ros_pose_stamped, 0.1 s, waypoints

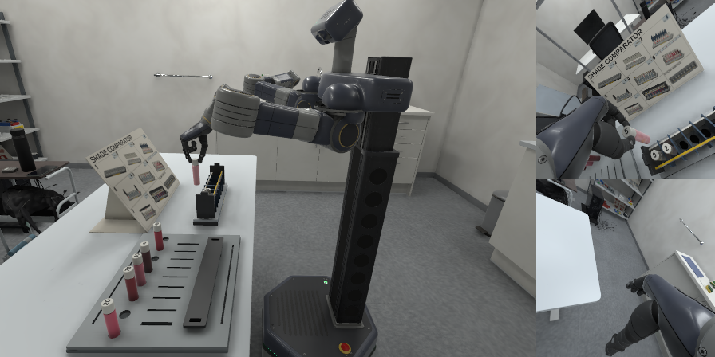R 222 -672 265, 0 0 -100, 77 -64 0, 96, tips 15 -12 123, 21 106 124, 4 106 125, -13 107 122, -28 104 102. L 505 40 235, 0 0 -100, -100 0 0, 8, tips 15 -30 124, 15 -63 125, 6 -45 63, -10 -42 56, -22 -42 51. Base. Camera 288 955 550, -3 -92 -38, -100 2 4
right_pose: {position: {x: 0.2221, y: -0.6716, z: 0.2651}, orientation: {x: 0.907, y: 0.422, z: 0.001, w: 0.001}}
right_gripper: {position: 0.0960}
right_thumb: {thumb_x: 0.0150, thumb_y: -0.0120, thumb_z: 0.1231}
right_index: {index_x: 0.0211, index_y: 0.1057, index_z: 0.1242}
right_middle: {middle_x: 0.0040, middle_y: 0.1063, middle_z: 0.1253}
right_ring: {ring_x: -0.0125, ring_y: 0.1067, ring_z: 0.1216}
right_little: {little_x: -0.0281, little_y: 0.1044, little_z: 0.1022}
left_pose: {position: {x: 0.5050, y: 0.0399, z: 0.2349}, orientation: {x: -0.707, y: 0.707, z: -0.001, w: 0.001}}
left_gripper: {position: 0.0081}
left_thumb: {thumb_x: 0.0150, thumb_y: -0.0305, thumb_z: 0.1241}
left_index: {index_x: 0.0152, index_y: -0.0626, index_z: 0.1252}
left_middle: {middle_x: 0.0063, middle_y: -0.0445, middle_z: 0.0630}
left_ring: {ring_x: -0.0104, ring_y: -0.0425, ring_z: 0.0560}
left_little: {little_x: -0.0219, little_y: -0.0415, little_z: 0.0509}
base: {forward: 0.0000, left: 0.0000, turn_left: 0.000}

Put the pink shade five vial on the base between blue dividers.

right_pose: {position: {x: 0.2219, y: -0.6711, z: 0.2649}, orientation: {x: 0.907, y: 0.422, z: 0.001, w: 0.000}}
right_thumb: {thumb_x: 0.0149, thumb_y: -0.0120, thumb_z: 0.1231}
left_pose: {position: {x: 0.4940, y: 0.0174, z: 0.2325}, orientation: {x: -0.710, y: 0.704, z: 0.001, w: -0.002}}
left_gripper: {position: 0.0000}
left_thumb: {thumb_x: 0.0160, thumb_y: -0.0395, thumb_z: 0.1217}
left_index: {index_x: 0.0166, index_y: -0.0528, index_z: 0.1223}
left_middle: {middle_x: 0.0063, middle_y: -0.0447, middle_z: 0.0632}
left_ring: {ring_x: -0.0106, ring_y: -0.0427, ring_z: 0.0557}
left_little: {little_x: -0.0209, little_y: -0.0401, little_z: 0.0522}
base: {forward: 0.0008, left: -0.0006, turn_left: 0.000}
